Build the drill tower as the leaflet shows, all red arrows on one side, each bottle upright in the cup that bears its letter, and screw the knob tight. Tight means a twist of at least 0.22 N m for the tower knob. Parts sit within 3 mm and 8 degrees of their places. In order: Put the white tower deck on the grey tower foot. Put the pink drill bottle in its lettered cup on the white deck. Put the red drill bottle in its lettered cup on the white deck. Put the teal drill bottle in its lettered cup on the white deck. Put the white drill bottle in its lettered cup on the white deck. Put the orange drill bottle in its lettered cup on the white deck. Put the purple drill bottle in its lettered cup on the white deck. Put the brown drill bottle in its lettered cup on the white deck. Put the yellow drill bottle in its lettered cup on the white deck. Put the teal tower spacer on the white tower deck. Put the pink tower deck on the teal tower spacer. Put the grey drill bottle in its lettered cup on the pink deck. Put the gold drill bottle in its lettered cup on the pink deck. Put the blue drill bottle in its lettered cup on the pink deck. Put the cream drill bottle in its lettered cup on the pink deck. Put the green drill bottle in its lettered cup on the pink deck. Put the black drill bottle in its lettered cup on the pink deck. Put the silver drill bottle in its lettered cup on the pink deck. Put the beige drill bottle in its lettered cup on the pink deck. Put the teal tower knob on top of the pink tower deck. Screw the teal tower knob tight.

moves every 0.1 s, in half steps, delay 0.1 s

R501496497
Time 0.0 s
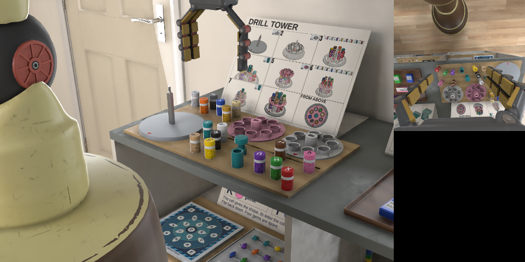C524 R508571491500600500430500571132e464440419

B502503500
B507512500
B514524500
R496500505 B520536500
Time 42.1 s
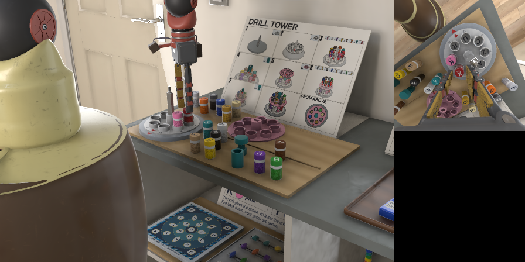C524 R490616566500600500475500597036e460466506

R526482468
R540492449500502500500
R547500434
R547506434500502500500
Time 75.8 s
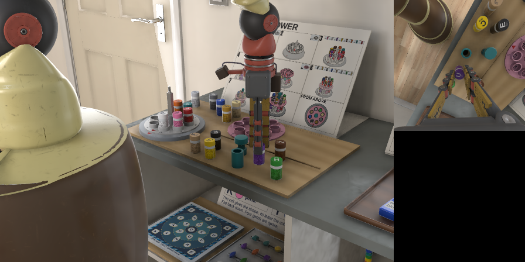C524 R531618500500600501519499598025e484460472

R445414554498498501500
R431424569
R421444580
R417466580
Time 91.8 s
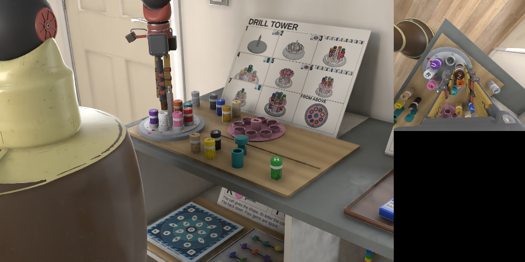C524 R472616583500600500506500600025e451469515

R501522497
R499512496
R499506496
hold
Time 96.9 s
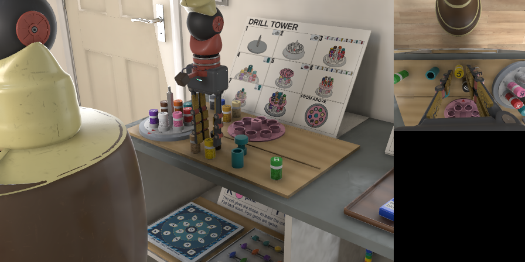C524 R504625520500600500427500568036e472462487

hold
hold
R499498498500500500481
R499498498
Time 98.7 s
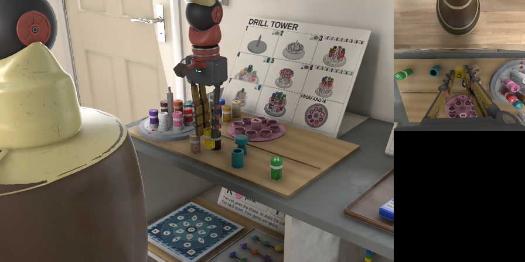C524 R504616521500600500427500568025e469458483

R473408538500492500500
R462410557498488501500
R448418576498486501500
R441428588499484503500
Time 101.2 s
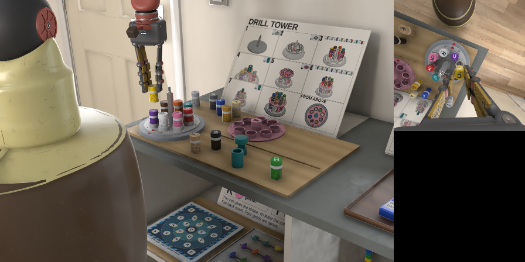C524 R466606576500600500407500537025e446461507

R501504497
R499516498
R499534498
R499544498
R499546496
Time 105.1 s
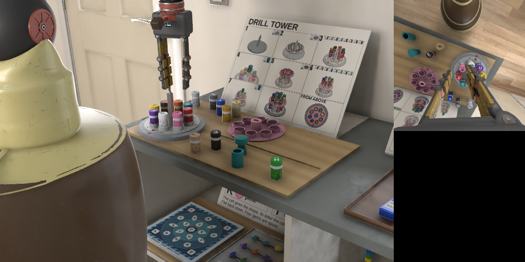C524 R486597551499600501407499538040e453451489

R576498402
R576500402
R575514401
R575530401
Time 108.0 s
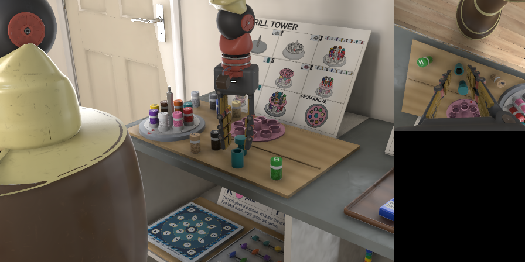C524 R520622508500600500408500538040e480461478

R499516498
R499508498
hold
R499498498
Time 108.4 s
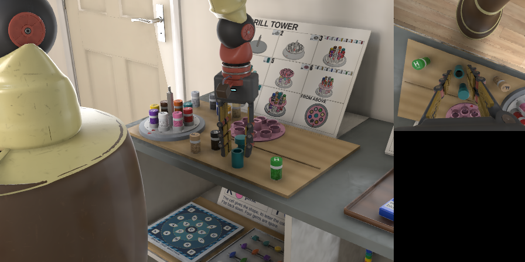C524 R520626508500600500408500538040e482464479

R499498498500500500480
hold
hold
hold
hold
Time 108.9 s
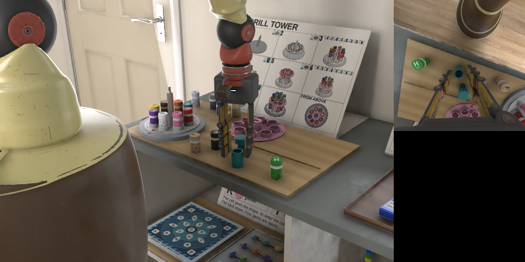C524 R520626508500600500408500538039e482464479

hold
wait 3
R499496498500500500492
hold
hold
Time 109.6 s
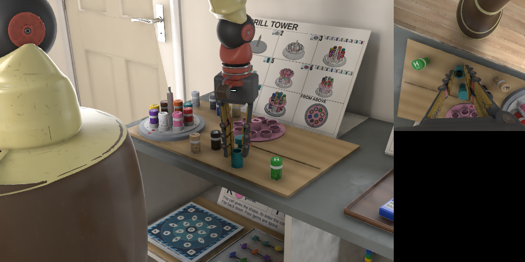C524 R520626508500600500408500538026e482464479

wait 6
R497490502
R491478511
R479454529
R466432550
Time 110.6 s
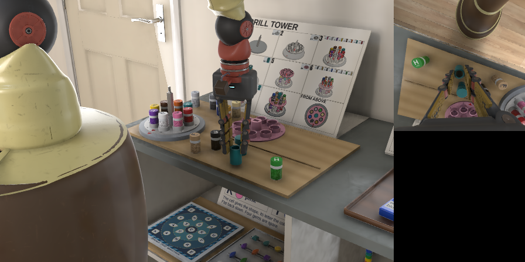C524 R518622510500600500408500538026e479461479

R452414571
R440408586
R435404597
R431406602
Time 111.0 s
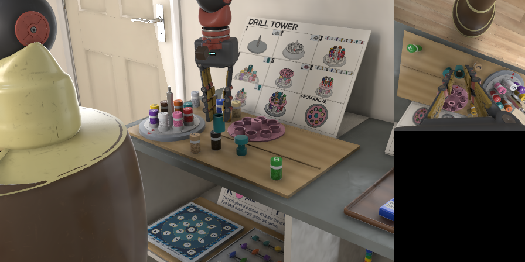C524 R508606525501600500408501539026e468454480

R431418602
R433434604
R431460602501500502500
R431480602
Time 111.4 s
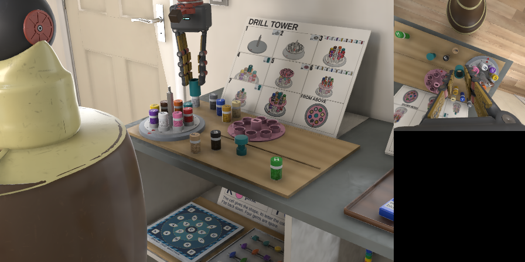C524 R494591546501600499408501538026e456448483

R434494595
R440500586
R452502569
R464502551
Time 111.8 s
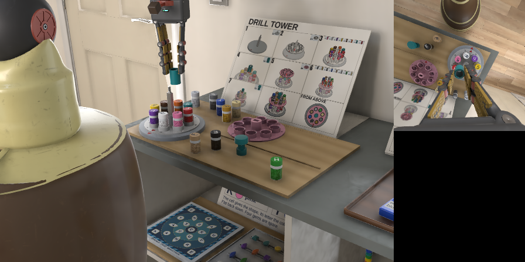C524 R481590566501600499408501538026e451451493

R479502526
R491500511
hold
hold
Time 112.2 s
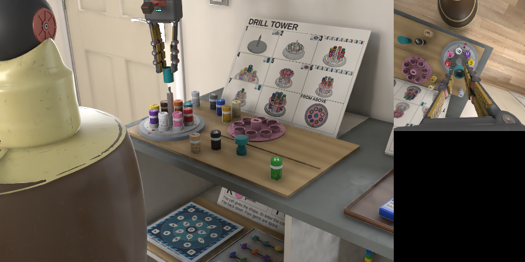C524 R477591572500600500408500538026e450453497

hold
hold
R499502496
R499506496
R499514496
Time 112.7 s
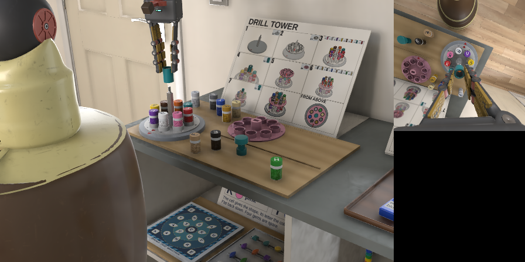C524 R477591572500600500408500538026e450453498

R501518497
R501520497
R501518497
R499516496
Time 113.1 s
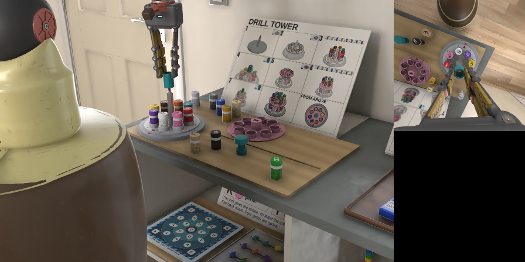C524 R477596572500600500408500538026e450455500

R499514496
R501510497
R501506497
hold
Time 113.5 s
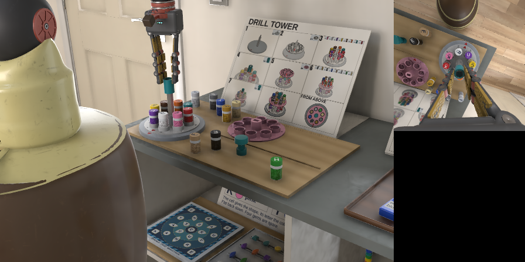C524 R477599571500600500408500538026e451457501

hold
hold
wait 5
R501504497
R501514497
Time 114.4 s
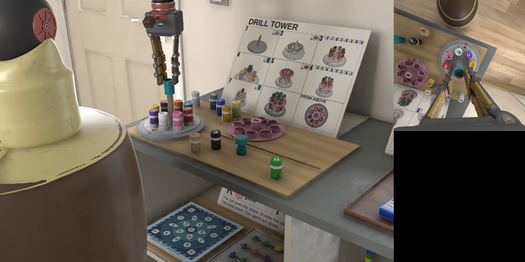C524 R478600571500600500408500538026e451457502

R499528496
R501538497
R501546497
R499546496
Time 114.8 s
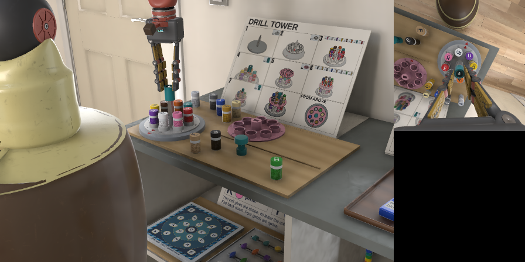C524 R478606571500600500408500538026e452460504

R499538496
R499528496
R499516496
R501508497
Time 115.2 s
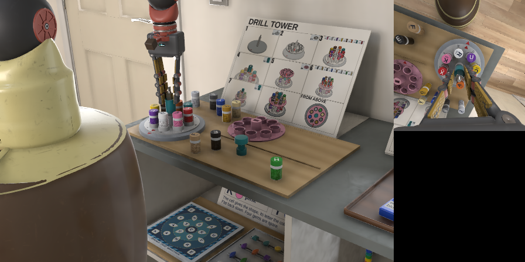C524 R478614571500600500408500538026e454465508

hold
hold
R499500498502500499515
R499500498502500499514
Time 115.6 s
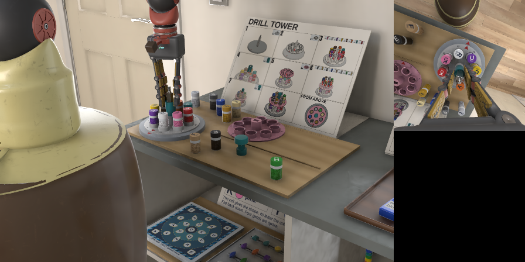C524 R478615571500600500408500538026e454466509

hold
R501500497500500500500
hold
hold
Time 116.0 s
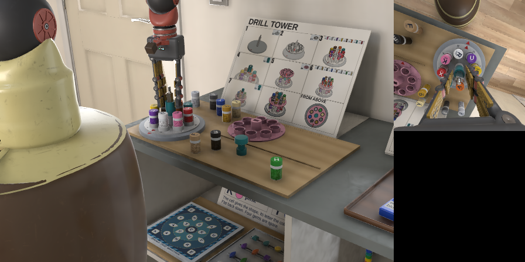C524 R478616571500600500408500538039e454466509

R499492496
R501484497
R501468497
R499444498
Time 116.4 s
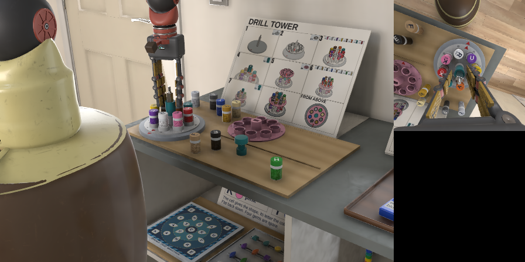C524 R478615571500600500408500538040e454465508

R501428497
R499424496
R501436497
R500458500
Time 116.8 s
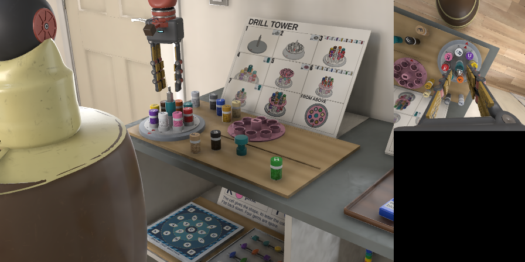C524 R478601571500600501408500538041e451456501

R501480497
hold
R501494497
hold
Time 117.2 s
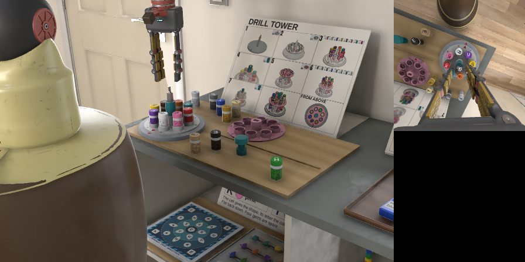C524 R478597571500600500408500538041e451456500

hold
R505496497
R514496495
R533498492
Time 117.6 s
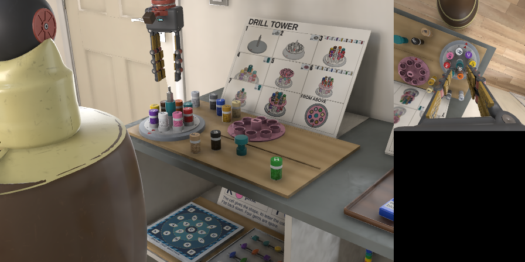C524 R478597571500600500408500538041e451456500

R554498487
R579498481
R598498477500502500500
R610508474
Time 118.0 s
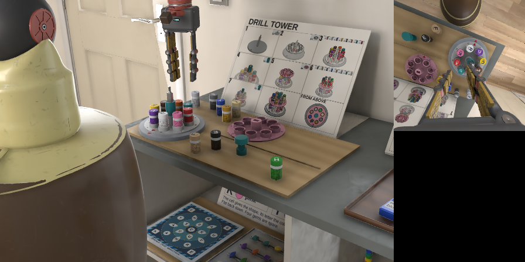C524 R491597569500600500408500538041e456457499

R616520475
R616538472
R615550473501502497500
R609560475
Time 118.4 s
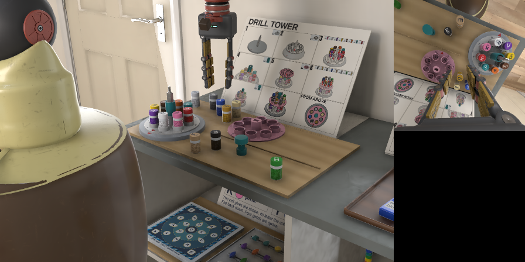C524 R515603564499600500408499539041e469462500

R598560477501502497500
R577552482
R556540486
R530524491
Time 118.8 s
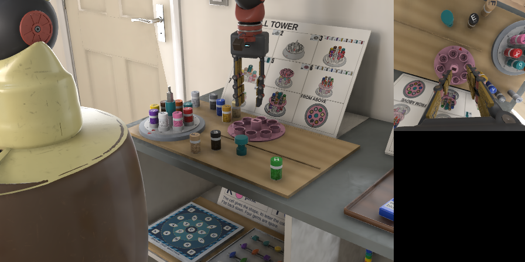C524 R534615560499600500409499541041e482473502

R513510494
hold
R501498497
hold
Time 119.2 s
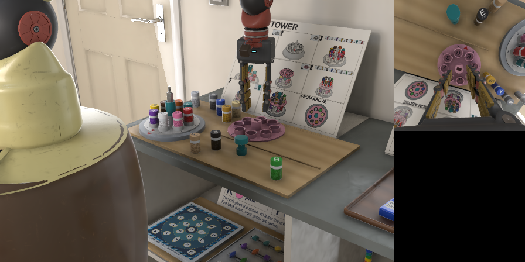C524 R537618559500600500409500540041e485476503

hold
hold
R499504498
R501512497
R501524497
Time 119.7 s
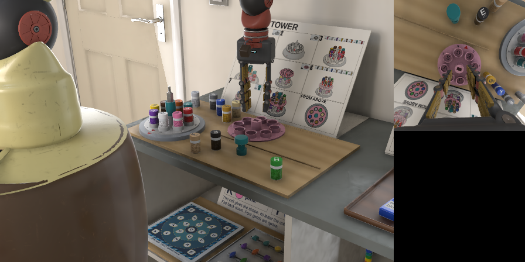C524 R537618560500600500409500540041e486477503

R502530499
R501532497
R501530497
R501520497
